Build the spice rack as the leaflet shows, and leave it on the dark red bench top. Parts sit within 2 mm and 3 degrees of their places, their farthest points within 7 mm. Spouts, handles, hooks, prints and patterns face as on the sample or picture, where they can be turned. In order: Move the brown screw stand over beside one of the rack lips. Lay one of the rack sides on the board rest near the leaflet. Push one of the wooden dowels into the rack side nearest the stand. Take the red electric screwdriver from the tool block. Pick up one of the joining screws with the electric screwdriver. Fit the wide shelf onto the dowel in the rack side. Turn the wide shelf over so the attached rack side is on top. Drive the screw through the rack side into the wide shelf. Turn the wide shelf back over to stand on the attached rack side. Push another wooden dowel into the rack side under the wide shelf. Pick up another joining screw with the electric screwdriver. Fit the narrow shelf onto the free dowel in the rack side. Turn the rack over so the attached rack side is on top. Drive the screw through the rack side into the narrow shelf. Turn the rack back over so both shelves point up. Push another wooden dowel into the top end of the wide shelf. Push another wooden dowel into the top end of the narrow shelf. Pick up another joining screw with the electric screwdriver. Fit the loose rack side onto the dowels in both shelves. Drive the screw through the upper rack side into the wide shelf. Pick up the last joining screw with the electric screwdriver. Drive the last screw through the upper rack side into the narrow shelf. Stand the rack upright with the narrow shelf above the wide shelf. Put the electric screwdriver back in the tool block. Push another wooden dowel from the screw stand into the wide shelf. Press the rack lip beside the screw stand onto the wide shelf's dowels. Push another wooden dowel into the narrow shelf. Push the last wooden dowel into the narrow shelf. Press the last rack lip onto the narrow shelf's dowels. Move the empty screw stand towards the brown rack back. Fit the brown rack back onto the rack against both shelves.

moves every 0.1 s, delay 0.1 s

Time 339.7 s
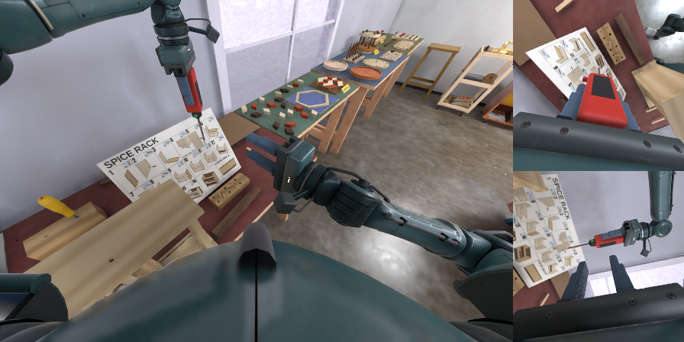C549 R496560320424499565501400499036e607586268 L454559365499600499506499400042e415511301 E500549

B442516527
B440516528
B442515527
B448514525
B457512521
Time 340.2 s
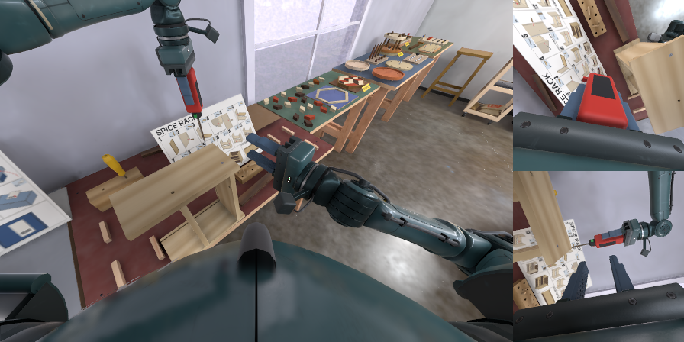C549 R496560320424499565501400499036e607586269 L454559366499600500506500400042e416511302 E500549

B469508515
B483505509
hold
hold
hold
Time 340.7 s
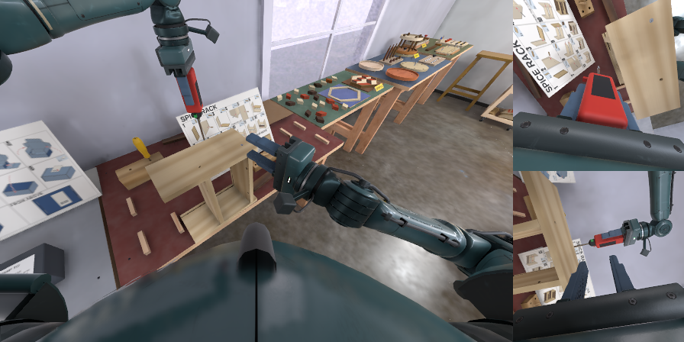C549 R496560320424499565501400498036e607586269 L454559366499600500506500400042e415511302 E500549

hold
hold
hold
hold
hold
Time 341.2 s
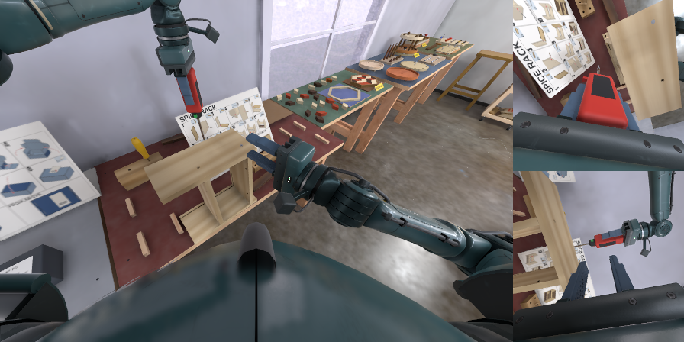C549 R496560320424499565501400499036e607586269 L454559366499600499506500400042e415511302 E500549

R499502499504500497504
R498505499508500493500
R497508499514501488500
R496510498518501484500
R495512498520501482500
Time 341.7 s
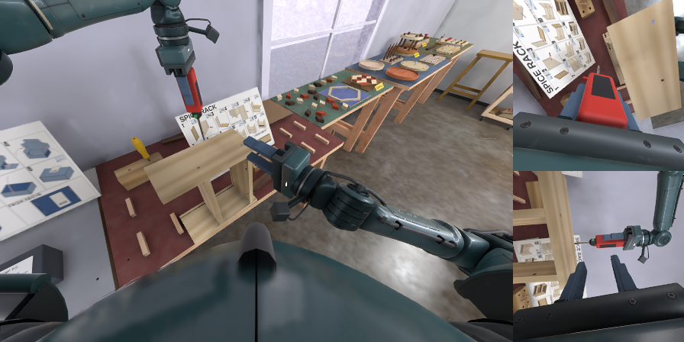C549 R494563319424499565484403480040e607586269 L454559366499600499506500400042e415511302 E500549

R495513498521501481500e500496506
R495512498521501481500e499496506
R496512498521501481500e499497505
R495512498521501482500e498498505
R495512498521501482500e497498506
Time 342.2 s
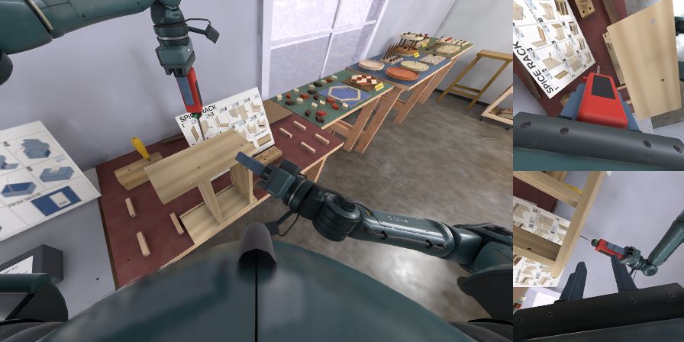C549 R492569319426499567456426450040e606585272 L454559366499600499506500400042e415511302 E500549

R495512498521501481500e497498506
R495512498520501481500e497497507
R495513498520501481500e496497507
R496512497520501481500e496498507
R496512497520501481500e495498508
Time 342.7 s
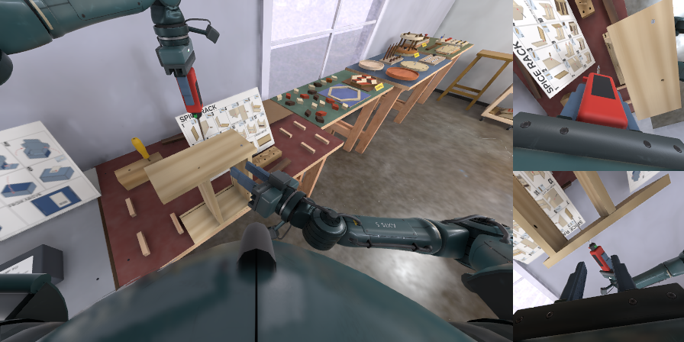C549 R489577317427499568434475429040e604583276 L454559366499600499506500400042e415511302 E500549

R495512498521501480500e494498508
R495512498520501481500e494498508
R495512498520501481500e494498508
R495513498520501480500e493499508
R495512498520501480500e492498508
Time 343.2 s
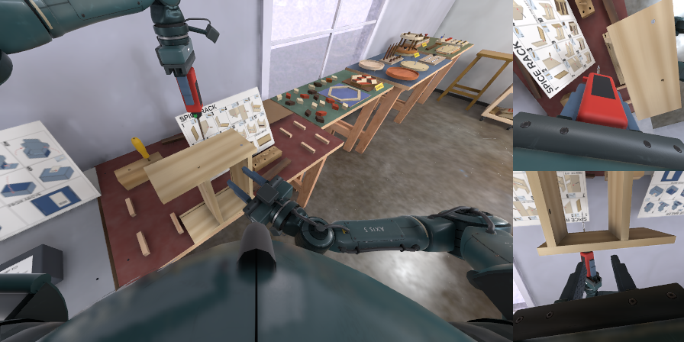C549 R486583317428499570432522430040e602582279 L454559366499600499506500400042e415511302 E500549

R496512498520501480500e492498508
R495512498520501481500e492498508
R495513498520501480500e491499509
R495513498520501480500e491499508
R495512498519501480500e490499508
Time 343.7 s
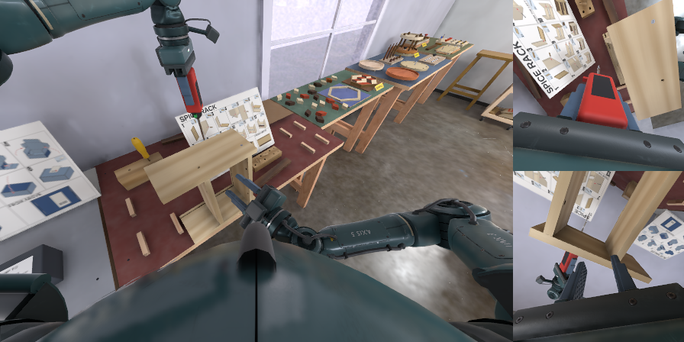C549 R484589316430499571448569449040e598582283 L454559366499600499506500400042e415511302 E500549

R495511497518501481500e490499508
R498507498511501488500
hold
R500500500
hold
R499501500502500499500
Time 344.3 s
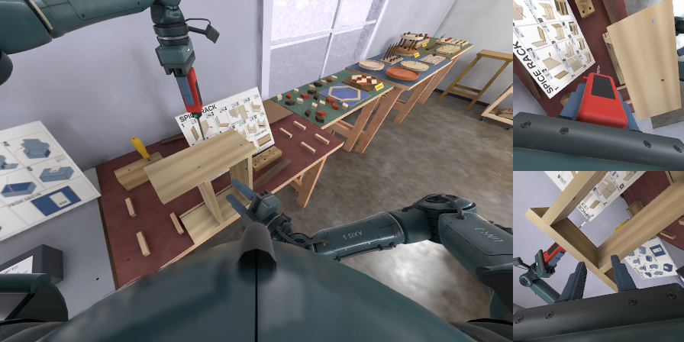C549 R482593315431500572465587466040e594581286 L454559366499600499506500400042e415511302 E500549

R498505499508500492500
R496510498515501484500
R495512498519501480500
R495512498520501479500e488498509
R495513498520501479500e487497509
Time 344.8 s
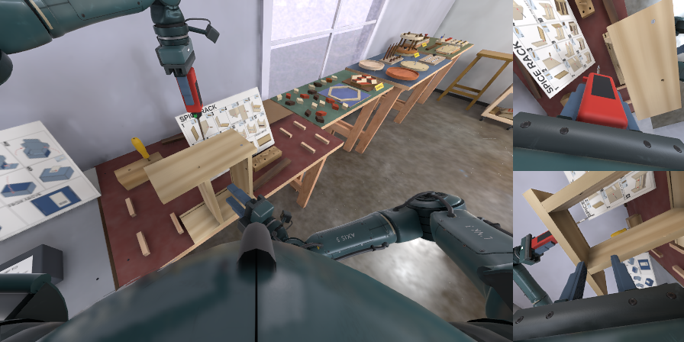C549 R481597314431499573487598488040e591582288 L454559366499600499506500400042e415511302 E500549

R495512498519501479500e487499508
R496512498518501480500e488500507
R495512497519501480500e487500507
R495512498519501479500e486500506
R495512498519501479500e486500505
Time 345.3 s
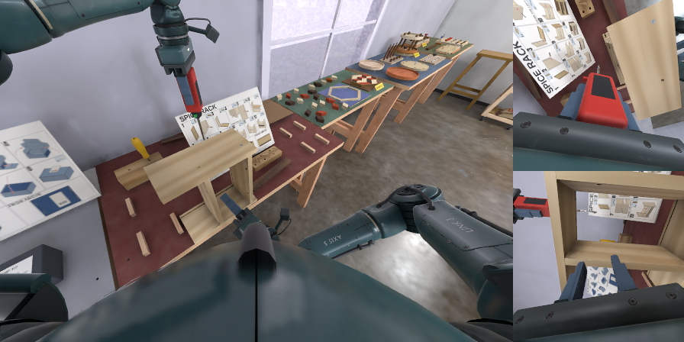C549 R478605313433499574529592527040e583581293 L454559366499600499506500400042e415511302 E500549

R495513498519501479500e486500505
R495512498518501479500e485500505
R495512498518501479500e485500505
R495512497519501479500e485500505
R496512498518501479500e485501504
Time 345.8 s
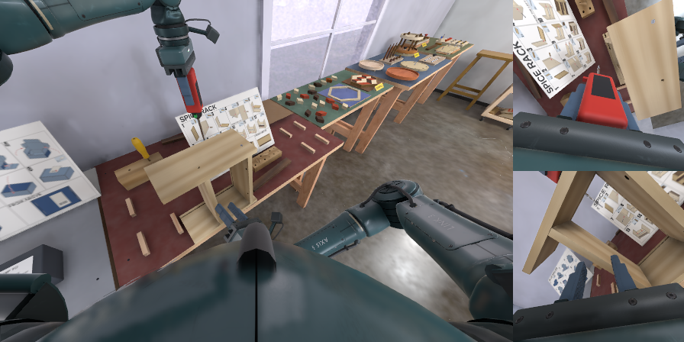C549 R475611312434500575558563551040e576581295 L454559366499600499506500400042e415511302 E500549

R496512498518501478500e485500504
R495513498518501478500e486502502
R495512498518501479500e491509495
R494511500516501482500e493510494
R493508502513501485500
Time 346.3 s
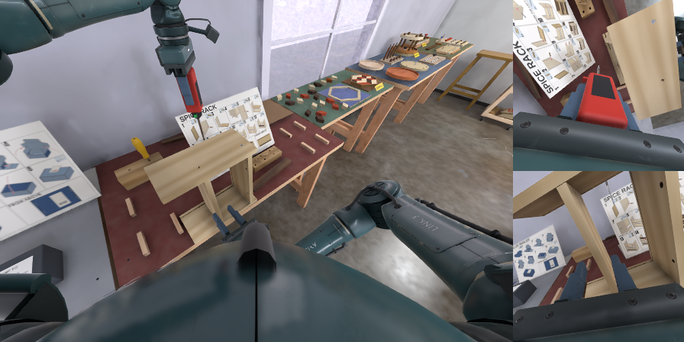C549 R473618311436500577576516563040e569583296 L454559366499600499506500400042e415511302 E500549

R492505505508500490500
R493503507
R496501505501500499500
hold
hold
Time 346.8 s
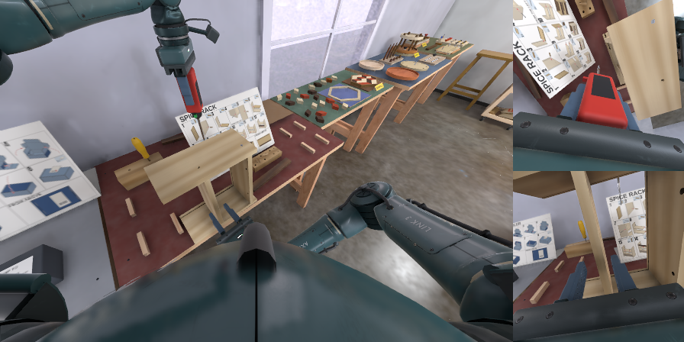C549 R469620314436499577577500564040e565584296 L454559366499600499506500400042e415511302 E500549

R500500500
hold
R499500502
R497500505
R493500510
R488500516
R484500520
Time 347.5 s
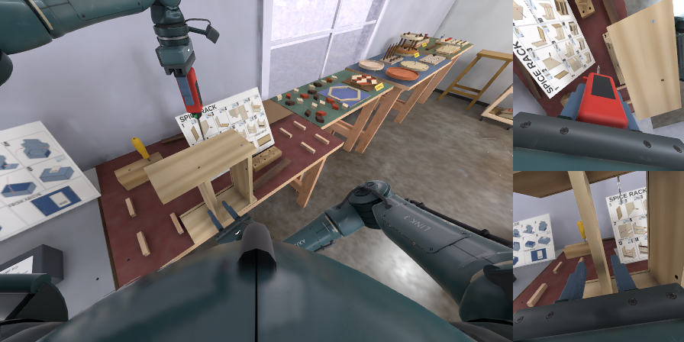C549 R466620318436499577577500564040e563583297 L454559366499600499506500400042e415511302 E500549

R482499522
R482499522
R482500522e483495504
R485500518
R489500513
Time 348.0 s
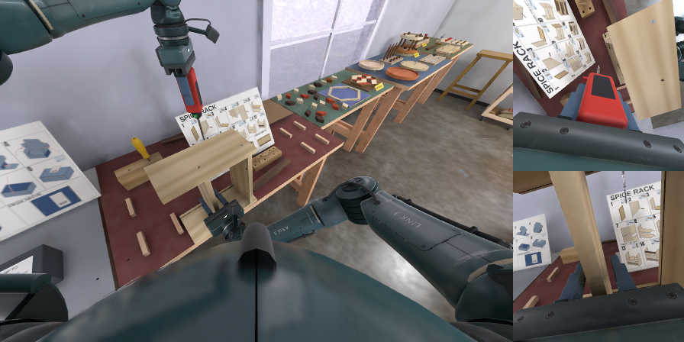C549 R457619330436499577577500564040e555581298 L454559366499600499506500400042e415511302 E500549

R494500508
hold
hold
R500500499500500500460
R500500500
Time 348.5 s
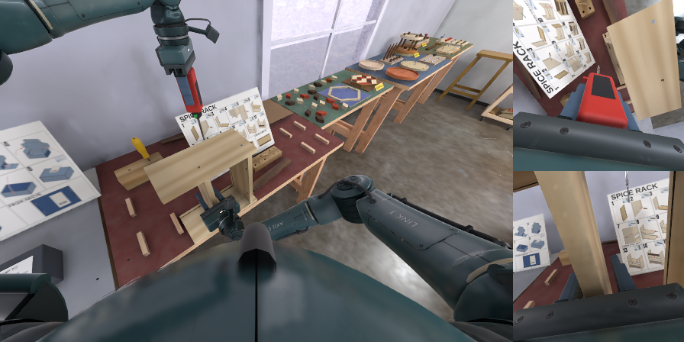C549 R455619332436499577577500564040e554581298 L454559366499600499506500400042e415511302 E500549

hold
hold
hold
hold
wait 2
L500490500500501500500
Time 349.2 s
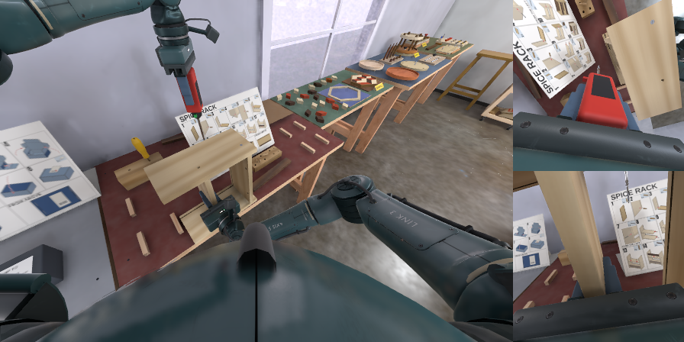C549 R455620332436499577577500564016e554581298 L454559366499600499506500400042e415511302 E500549

L500479500
L501464500500502500500
L501454498500504500500
L501453494500504500500
L502460487500504500500
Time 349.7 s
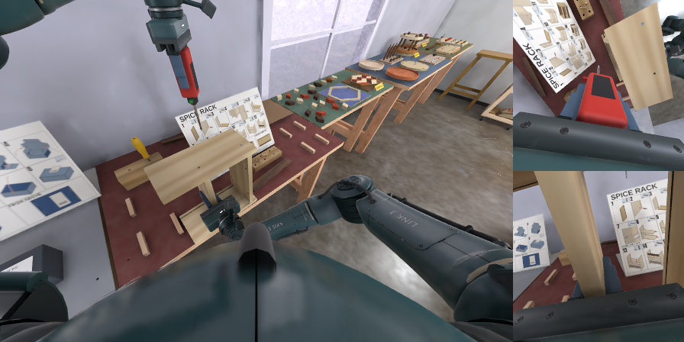C549 R455620332436499577577500564016e554581298 L454545365499600499502499400042e419507301 E500549

L504475473500504500500e487483486
L506487459500504500500e472486481
L506496451500504500500e467492480
L508499448499504500500e469495480
L509500447499504500500e473496481
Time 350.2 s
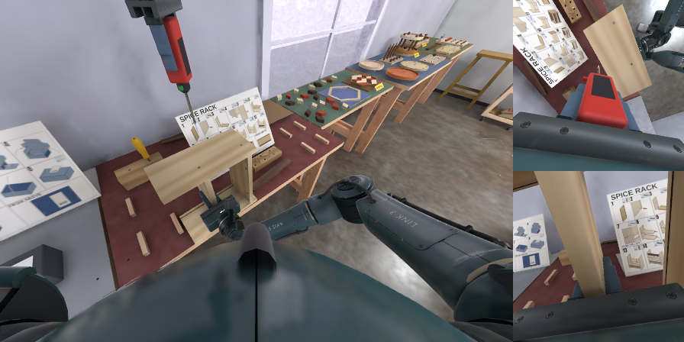C549 R455620332436499577577500564016e554581298 L457533347499600500494500400042e408499291 E500549

L508500449499503500500e478496482
L506504458499503499500e483499486
L505507470
L503509485499501500500
L501509494
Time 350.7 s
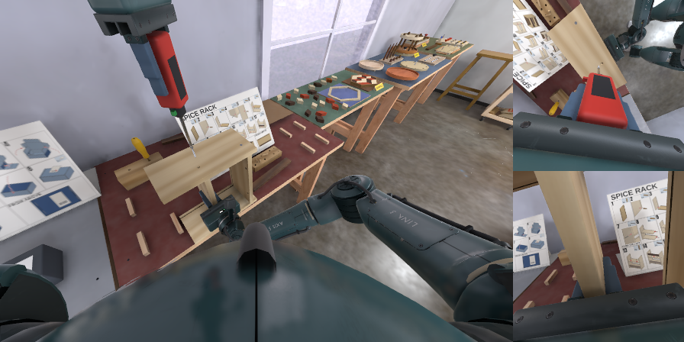C549 R455619332436499577577500564016e554581299 L460535326499600500489500401042e400498285 E500549

L500506499500500500500
hold
hold
L500501500
L500503500
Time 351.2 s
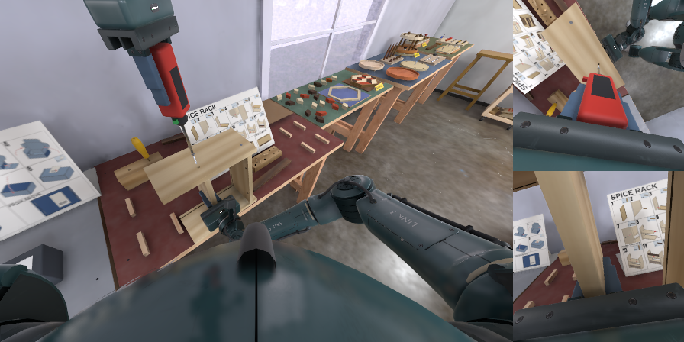C549 R455619332436499577577500564016e554581298 L460537325499600500489499401042e399499285 E500549

L500504500
L501505499
L500505499
L500505500
L500504500
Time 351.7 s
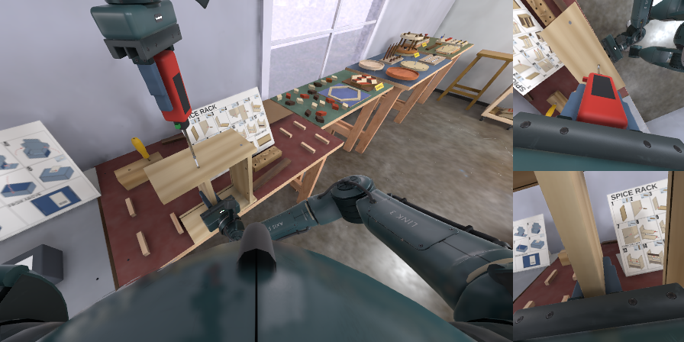C549 R455619332436499577577500564016e554581298 L461540325499600500488500401042e399500286 E500549

R500500500 L500504500
hold
hold
hold
hold
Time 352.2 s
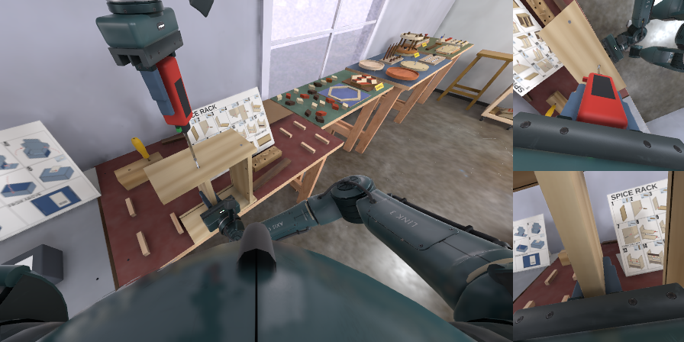C549 R455619332436499577577500564016e554581298 L461542325499600500489500401042e398501286 E500549

hold
L500501500
L500504500
L500506500
L500506500
